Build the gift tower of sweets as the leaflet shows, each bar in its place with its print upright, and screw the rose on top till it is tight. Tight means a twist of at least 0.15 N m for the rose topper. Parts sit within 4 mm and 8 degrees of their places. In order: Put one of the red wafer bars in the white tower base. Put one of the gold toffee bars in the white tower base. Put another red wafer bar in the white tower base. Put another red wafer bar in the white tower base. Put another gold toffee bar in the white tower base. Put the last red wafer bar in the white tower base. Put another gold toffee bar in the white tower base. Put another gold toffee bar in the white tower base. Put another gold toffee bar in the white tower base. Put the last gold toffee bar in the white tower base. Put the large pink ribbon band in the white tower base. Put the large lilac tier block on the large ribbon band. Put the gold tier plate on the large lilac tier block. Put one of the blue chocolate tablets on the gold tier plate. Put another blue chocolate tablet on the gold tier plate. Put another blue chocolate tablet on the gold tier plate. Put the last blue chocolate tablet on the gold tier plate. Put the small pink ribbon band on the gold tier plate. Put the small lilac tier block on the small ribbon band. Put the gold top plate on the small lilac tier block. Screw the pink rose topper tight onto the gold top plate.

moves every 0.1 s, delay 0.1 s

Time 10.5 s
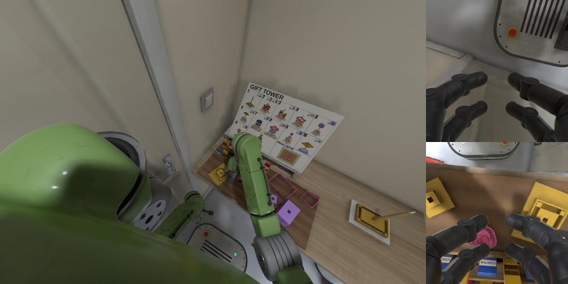C553 R519656320500600500409500541016t518484647i518516647m482516647r482484647e542621252 L474726290500600500478500402021t518518646i518482647m482482647r482518647e443627230 E524553

E375500
R501500499 E375500
E392500
E424500
hold
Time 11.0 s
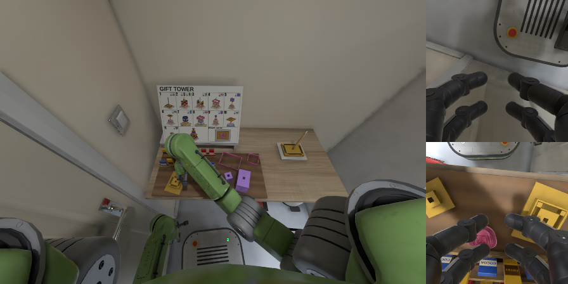C553 R466656315500600500402500481016t518484647i518516647m482516647r482484647e523621272 L446726264500600500538500407021t518518646i518482647m482482647r482518647e455627197 E490553

hold
hold
hold
hold
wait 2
R509496510500509501500
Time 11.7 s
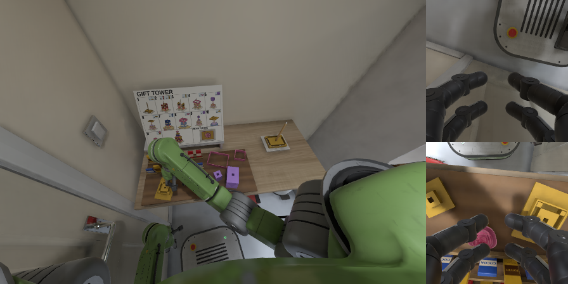C553 R461656313500600500403500475016t518484647i518516647m482516647r482484647e521621273 L444726261500600500543500410021t518518646i518482647m482482647r482518647e457627195 E486553

R518493521500520501500
R523490528500529501500
R523489530500534501500
R521489529500536502500
R518489528501536502500
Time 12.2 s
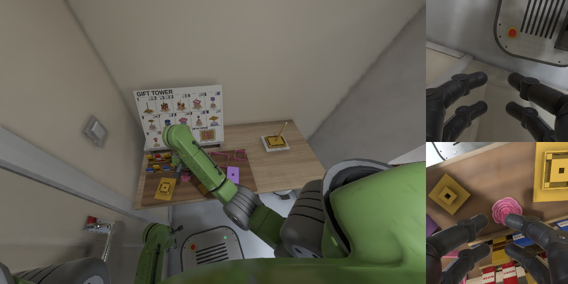C553 R471651326498600500402498522016t518484647i518516647m482516647r482484647e524618277 L444726261500600500543500410021t518518646i518482647m482482647r482518647e457627194 E486553

R516489528502537501500
R515490528501537501500
R514491529501537501500
R514491530502537501500e499490514 Le500501500
R513492533502536500500e498488515 Le500502500
